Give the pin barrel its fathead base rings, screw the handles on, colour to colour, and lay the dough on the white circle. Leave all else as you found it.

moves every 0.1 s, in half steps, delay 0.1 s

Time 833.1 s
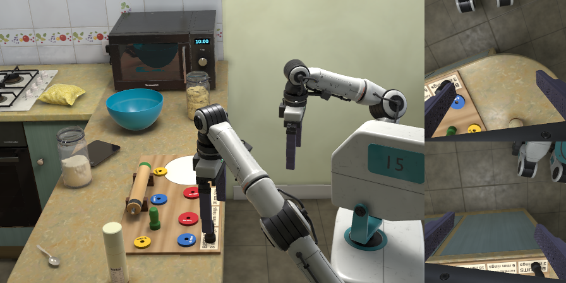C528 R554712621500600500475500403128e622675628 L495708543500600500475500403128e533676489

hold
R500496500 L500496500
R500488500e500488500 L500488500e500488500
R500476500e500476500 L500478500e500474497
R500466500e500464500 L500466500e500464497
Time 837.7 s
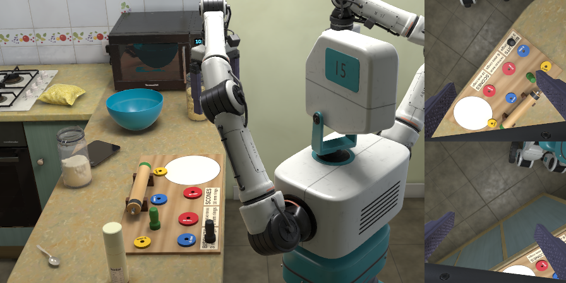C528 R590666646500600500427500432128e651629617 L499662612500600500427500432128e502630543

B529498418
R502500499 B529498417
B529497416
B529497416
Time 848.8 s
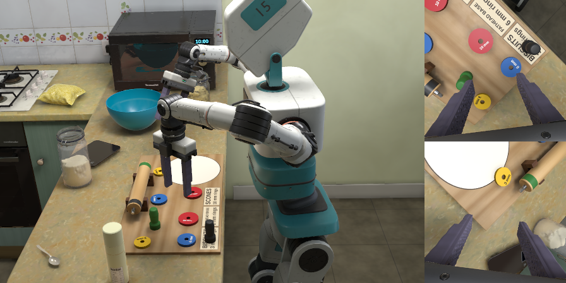C528 R449727718464587467434451443072e519697792 L468725600500600500576500435068e518646545

R491506469503508492500 L507524483500492500500e502524480
R492506471503508492500 L507524485500492500500
R492504471501508494500 L505524484500492500500
R489506463501510492500 L507534483500490500500e502530480
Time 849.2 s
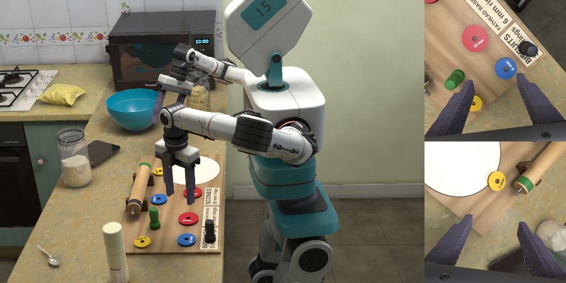C528 R447728712467590470428456447072e504707785 L469731596500600500580500440068e519651541

R482512430503520482500e405504432 L512564473500486500500e499558468
R472516397506530474500e383476410 L513590467500484500500e499570464
R470516383508534475500e390448402 L508588477500488500500
R470516385508534475500e406434398 L505566492500496500500e489536491
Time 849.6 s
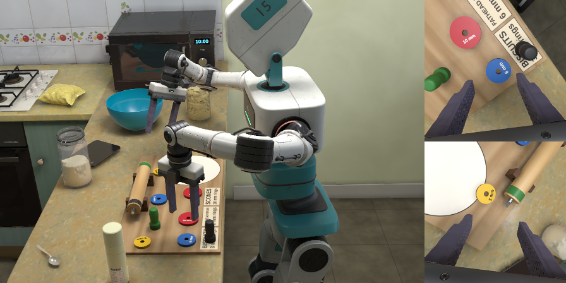C528 R443730697475594477416467458072e485707771 L472744591500600500586500448068e519661535

R471516387508534477500e423426391 L502532502e492524495
R469518387510536479500e436430382 L500510502
R470516385512536479500e451438369 Le500500500
R469516389510536481500e464460360
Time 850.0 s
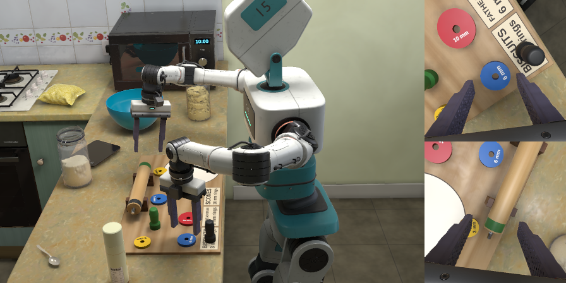C528 R436734672488599490403487480072e467692746 L472753590500600500587500450068e518666533

R474514407507530487500
R484512432507520491500
R491506465502510494500
R497502488
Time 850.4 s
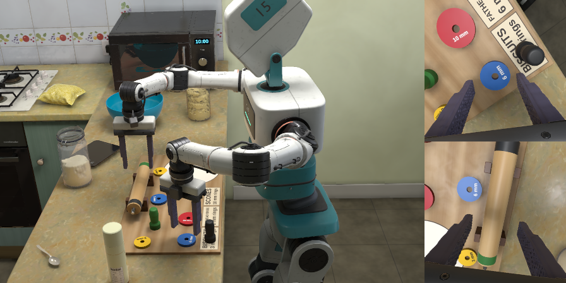C528 R431737653499600501400499501072e462686719 L472753590500600500586500450068e518666533

hold
hold
R500526500 L500514498
R500554498 L500528498
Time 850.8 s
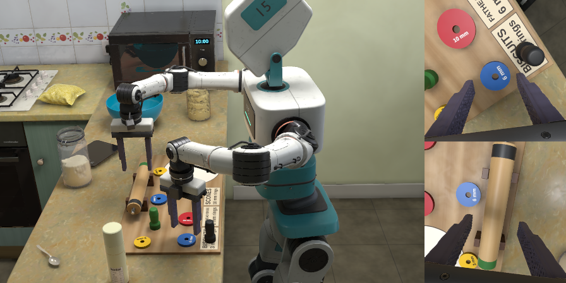C528 R430737651500600500400500503072e462686717 L472753590500600500586500450068e518666533

R500576500498500500500 L498536500
R500584500 L498534502e488524499
R502574500 L500532500e492528495
R500552498498502500460 L500528500500500500460e494524496
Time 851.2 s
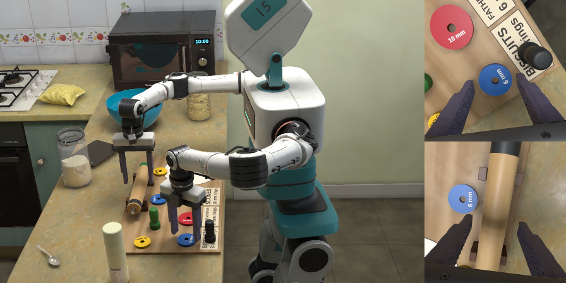C528 R430752651500600500400500503072e461694719 L472760590500600500586500450068e516670533

R500526498500502500460 L500516500500500500460e496510500
R500508500500500502460 L500504500500500500460
R500500500500500502460
R498498502500500500460 L500500500500500500460
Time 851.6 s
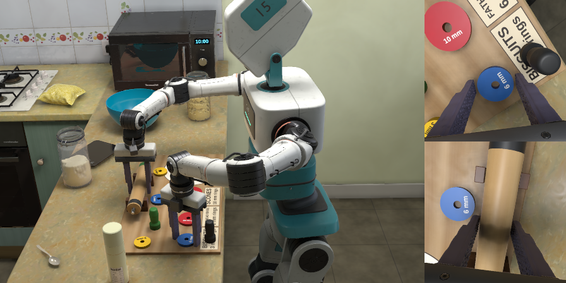C528 R431759651500600499400500503043e462697719 L472764590500600500586500450056e515673533

R500498500500500500490 L500500500500500500490
R500496500500500500490 L500494500500500500490
R500486500500500500490 L500466502502498500490
R500472500 L496440504506492502500
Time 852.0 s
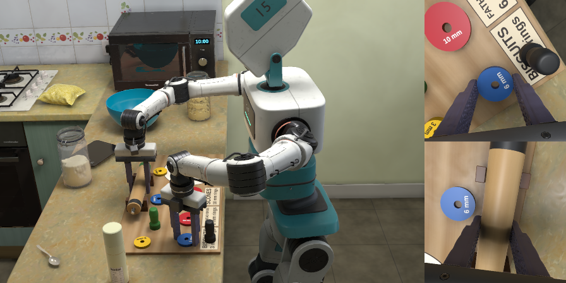C528 R431759651500600499400500503043e462697720 L472763590500600500586500450055e515672533

R500456500 L487442511522474506500
R500448500 L480458518537454509500
R500442500500494502500 L474468520546446506500
R500438500499486506500 L472474522550446502500
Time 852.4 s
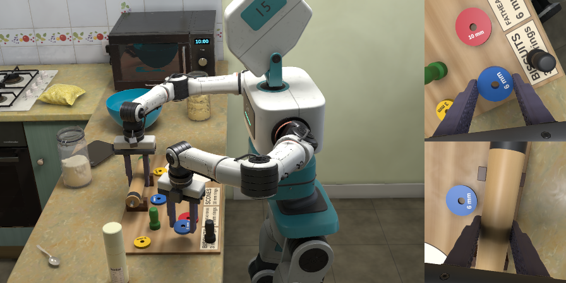C528 R430751651499600499400499503043e461693719 L469752592495599515594510468055e524673528

R498440502499476512500 L472476522552448500500
R498444502498466518500 L474474522552448496500
R496452500498464518500 L474472520555452491500e547528486
R496460500497468516500 L474472520557454487500e539522491
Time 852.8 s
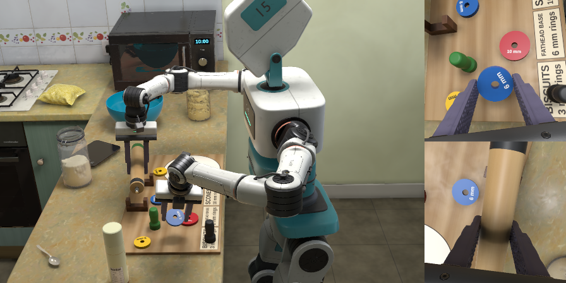C528 R430739651491600497402491485043e462687722 L463746597482587547598513513055e537682522

R498470498497474514500 L474472520558458483500
R500480498497482510500 L474470518558462479500
R498488500498490504500 L474468518560466477500
L475470516560468473500
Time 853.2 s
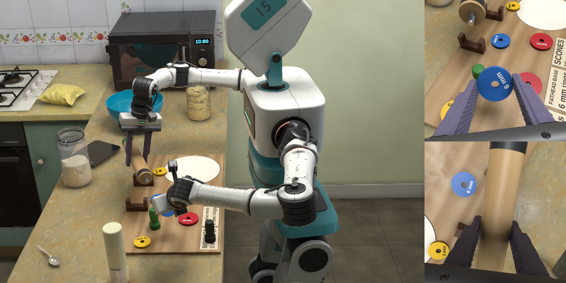C528 R430732651481598492408480466043e462684726 L457740601473563573588487545055e543686521

R500498500 L475468516563474471500
L477466516563478469500
L477466514563482467500
L477466514563488467500
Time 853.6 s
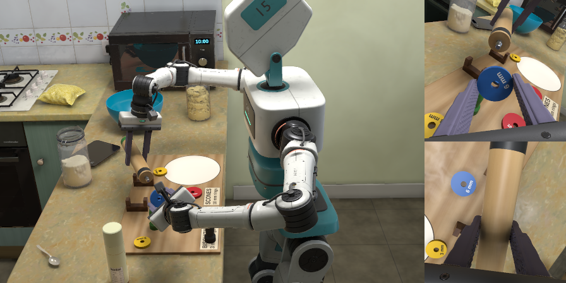C528 R429732651481598492409480465043e462684726 L452733604466531589571446546055e543690521

L478470518553492472500
L480478524538496481500
L483486535521498490500e463506509
L485494537508500497500
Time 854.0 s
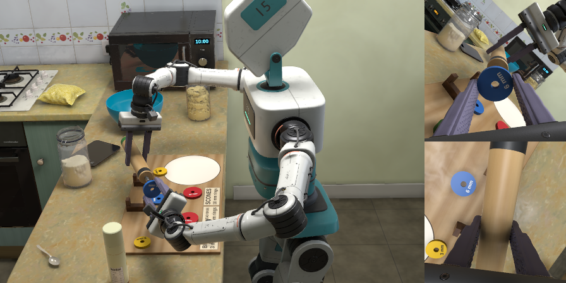C528 R429732651481598492409480465043e462684726 L447727608464503593554420524055e536695522

L492498523
hold
hold
hold
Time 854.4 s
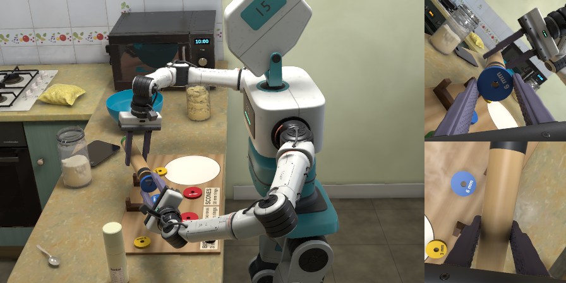C528 R429732651482598492409480465043e462684726 L445727613464500593553418521055e532695523

L500500502
L498498506
L497496508
L497496510
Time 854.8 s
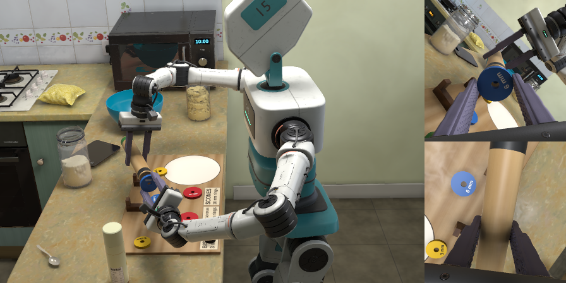C528 R429732651482598492408480465043e462684726 L444727614464500593553418521055e531695523

L495498510498500500500
L495500510
L497500510
L499500510
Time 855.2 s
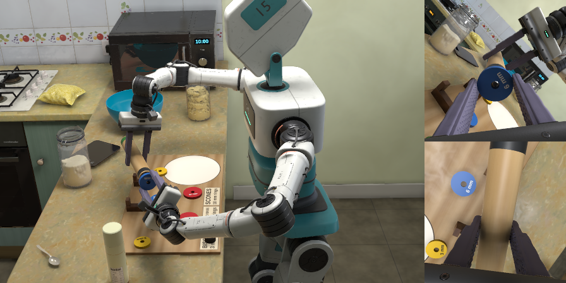C528 R429732651482598492408480465043e462684726 L443726616464501593553418521055e530695524

L497500510
L495500510
L495500508
L497500508
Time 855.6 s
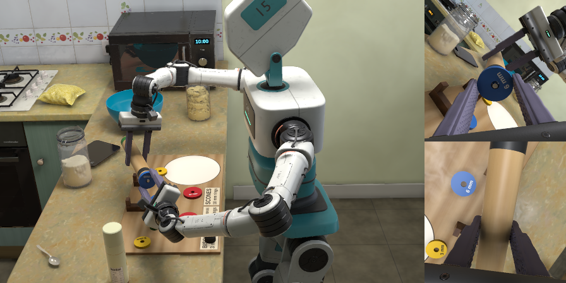C528 R429732651482598492408480465043e462684726 L443726618464501593553418521055e528695524

L497500510
L497500510
L497500508500500500513
L499500506
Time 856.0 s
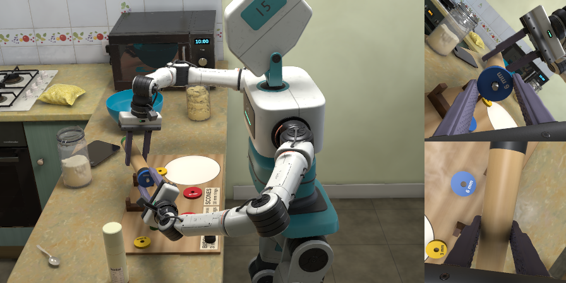C528 R429732651482598492408480465043e462684726 L442726620464501593553418521055e527695525

hold
L500500500
hold
hold
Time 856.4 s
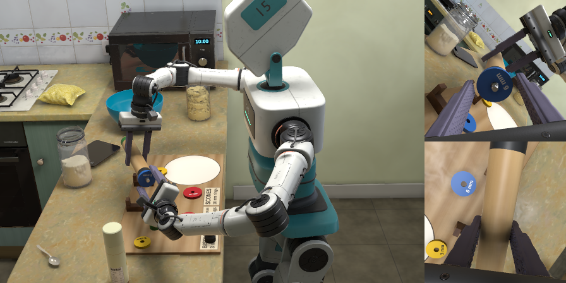C528 R429732651482598492408480465043e462684726 L442726621464501593553418521068e527695525

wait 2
L515500465
R502494500498504500500 L527500436496500500500
R504476502492530499500 L524506454478502504500
R501456508484558499500 L514514495457504508500
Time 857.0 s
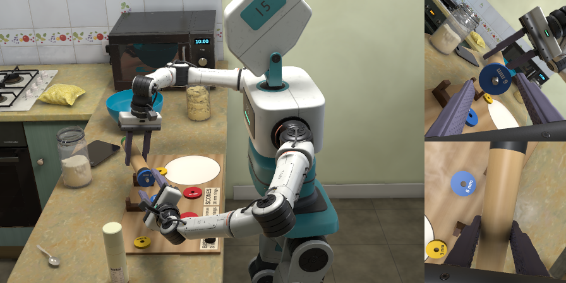C528 R429732651482598492408480466043e462684726 L445727614464502593553418522068e532695523

R488440523478578500500 L506520529445506509500e494454503
R477432540480590500500 L500520544441510509500e469436511
R472428566486596499500e514450527 L498520546441512509500
R473432588492598497500e523424534 L498520544441514509500e443422531
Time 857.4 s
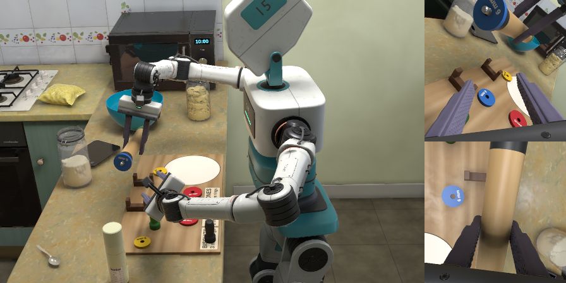C528 R427720656476597490405479523043e463680730 L447730618467534588560435547068e531685523

R475432602494596496500e533414541 L498518544441518507500e434422543
R481436605493592493500e535426539 L498518542441520505500e427420558
R486444589491580493500e531446533 L499518540444520503500e426420572
R492458568492560495500e526462526 L499516540444522501500e424424588
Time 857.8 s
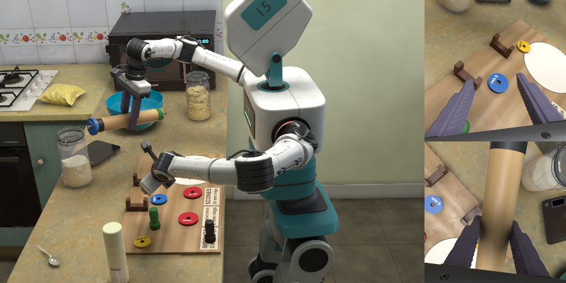C528 R422706677477597502445485582043e470663739 L446735627475568569570464561068e517668533

R497476536496532498500e517478515 L501514540444526499500
L501514540446528495500
L501514538448528494500
L503514538449530492500
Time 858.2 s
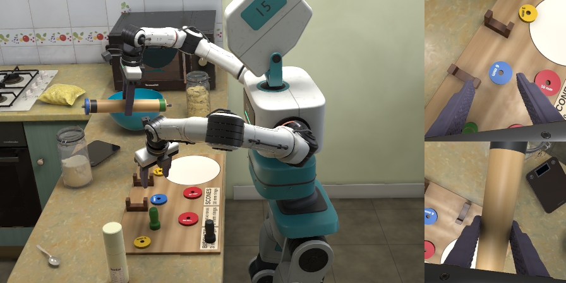C528 R421700686481598504470490595043e473658742 L446738636486591538582489557068e501652555

R502498500500500502500 L503524538451532488500
L503542534457528486500
L502558522475518492500
L501562506490506499500
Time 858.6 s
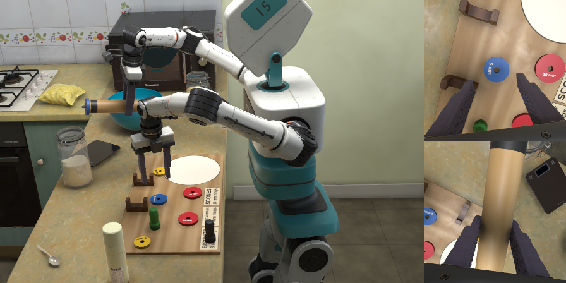C528 R421700686480598504470490595043e473658743 L446744644499600505592499539068e488650584

L502540498
hold
R500498500 L500500502
hold
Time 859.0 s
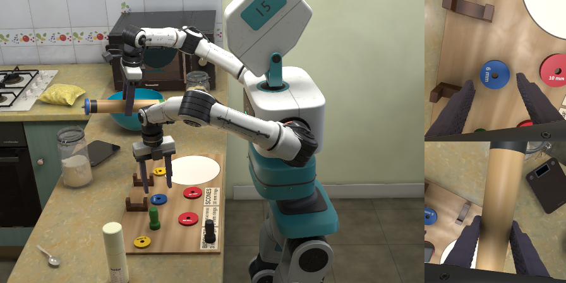C528 R421700686480598504470490595043e473658743 L446752645500600500593500536068e485654588

hold
hold
L500522500
L500546500e489518509
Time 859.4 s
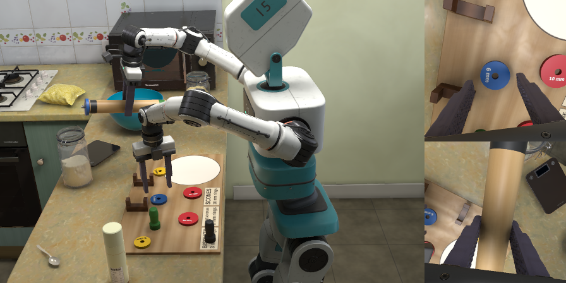C528 R420701686480598504470490595043e473658742 L446753645500600500593500537068e485654588

L500556500e487524511
L500548498500500500460e489522509
L500528500500500500460e494512505
L500508500500500500460
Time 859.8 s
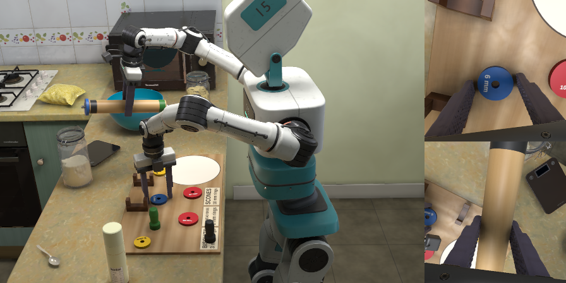C528 R420701686480598504470490595043e473658742 L446764645500600500593500537064e483659590

L502500500500500500460
R502500502500504500500 L502494500502500500490
R499512516498524500500 L500462500504500500490
R499526530496548500500 L498430502510500501490
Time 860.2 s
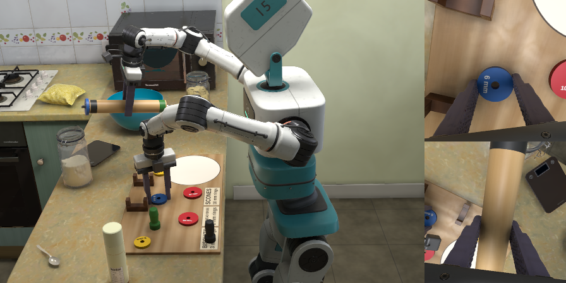C528 R420701686480598505473490596043e473658743 L446763645500600501593499537054e483659590

R502540542492566499500 L495436508526496504500
R504546550488578501500 L495460514542492506500
R508550551484584503500 L493472515552492506500
R514552547484584505500 L493474515554492505500
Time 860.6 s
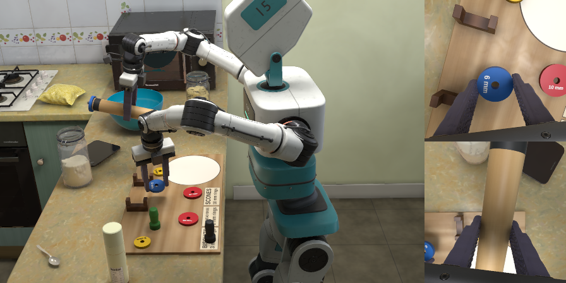C528 R421711696483598507526497597043e474662749 L445751647496597524592494539054e487656577

R525552540482584504500 L493472515554492505500
R532552531479584506500e530522555 L493470515552494504500
R535552515478584504500e528520547 L495468514552494504500e531568420
R534548499478582504500e519520534 L493468511554494505500e532578428
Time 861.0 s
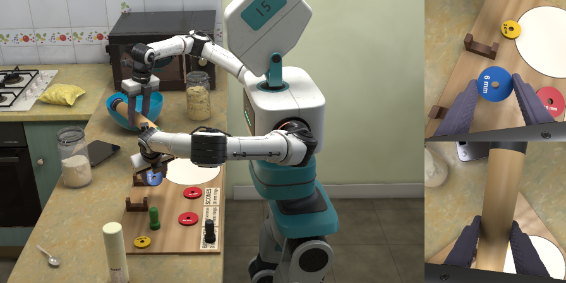C528 R426723704482598503578512561043e479668762 L443745650491580559590481539054e493667555

R525540486480566502500e510518521 L493468511554494503500e531592436
R516528479482548500500e505512510 L493468509554494501500
R509514485488526499500 L493466509552496500500
R504502494496508500500 L493464507552496502500
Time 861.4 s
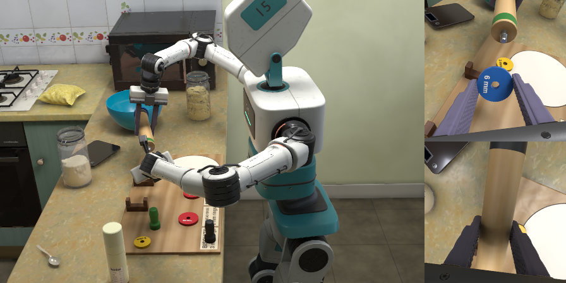C528 R431731701481598497596520518043e483672767 L442737653486550585589468533054e500686542

L494464505554496503500
L494464505554498501500
L495468512548498500500
L494474520538498501500
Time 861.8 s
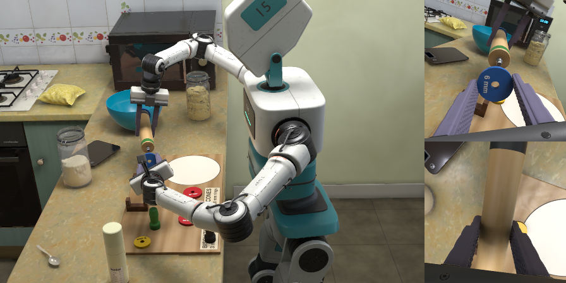C528 R431732701481598496597520517043e483672768 L440730654484514598588458520054e507709538

L493484534522500502500
R500498500 L494494542
L496500528
L499500510
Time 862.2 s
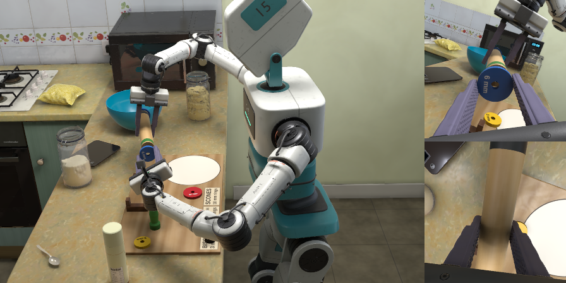C528 R431732701481598496597520517043e483672768 L439727661484500599589456515054e506720544

hold
L502500500
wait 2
L502498502
L501496506500498500500
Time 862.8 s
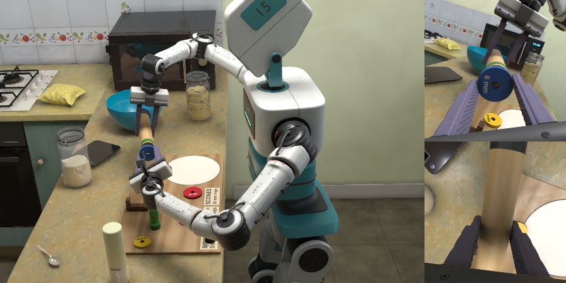C528 R431732701481598496597520517043e483672768 L439727661483500599589456515054e505720544

L503496508
L501498510498500500500
L499498510
L497500510
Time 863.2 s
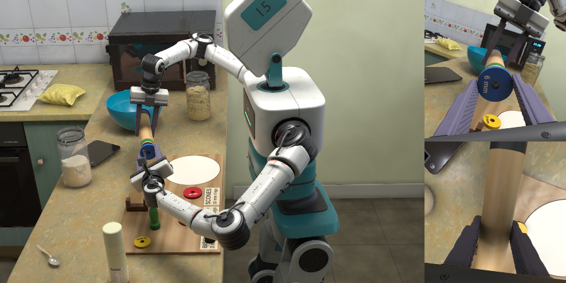C528 R431732701481598496597520517043e483672768 L439726663483501599588456516054e505720545

L499500508
L499500508
L499500510
L497500510
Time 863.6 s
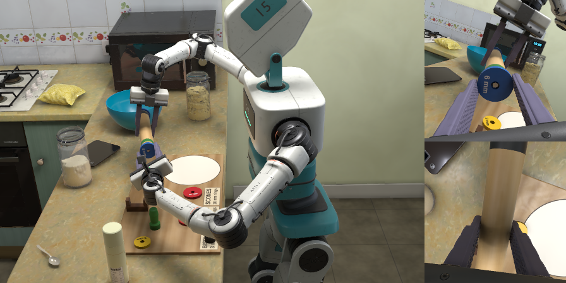C528 R431732701481598496597520517043e483672768 L439726665483501599588456516054e503720546

L499500510
L499500508
L499500508
L499500510
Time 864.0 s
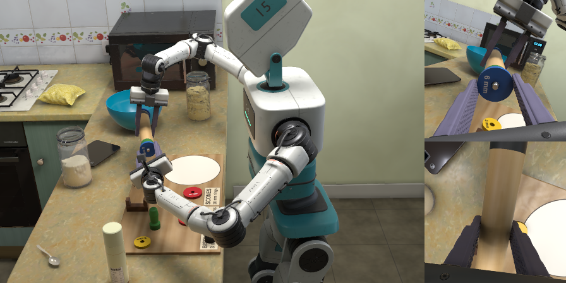C528 R431732701481598496597520517043e483672768 L438726667483501599588456516054e502720547

L499500510500500500514
hold
hold
hold
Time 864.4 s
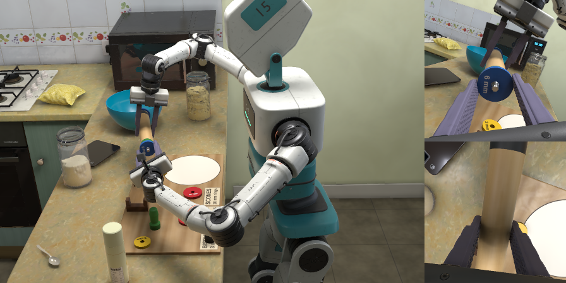C528 R431732701481598497597520517043e483672768 L438726669483501599588456516054e501720548

hold
hold
hold
hold
L507498464e518490477
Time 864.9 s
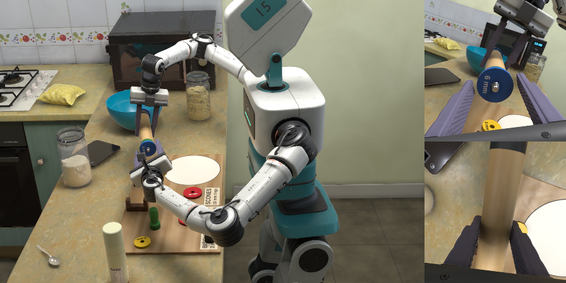C528 R431732701481598496597520517043e483672767 L438726669483501599588456516068e501720548

L512500429498500496482e536478455
L513506417488498473500
L514512425478496448500
L509516439470490431500
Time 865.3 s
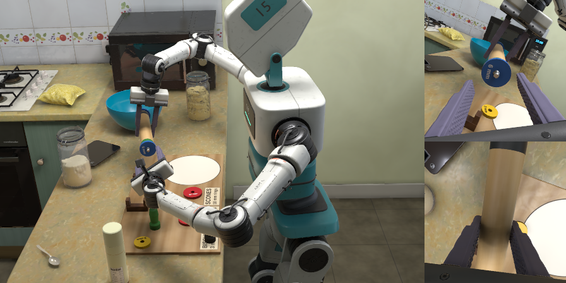C528 R431732701481598496597520517043e483672768 L440727655482509598581445520068e507714540

L508520449464484423500
L506520452463476421500
L506520452462470423500
L506520450462462425500e494374526
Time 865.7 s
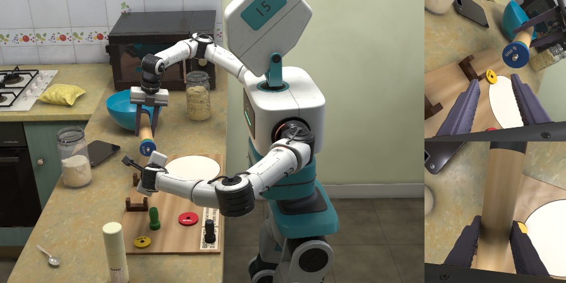C528 R431732701481598496597520517043e483672767 L442731643484544589536419546050e508688535

L506520448460456428500e495372540
L507516446459450434500e496392544
L507514444459446440500e496422542
L507516444459440444500e493444540
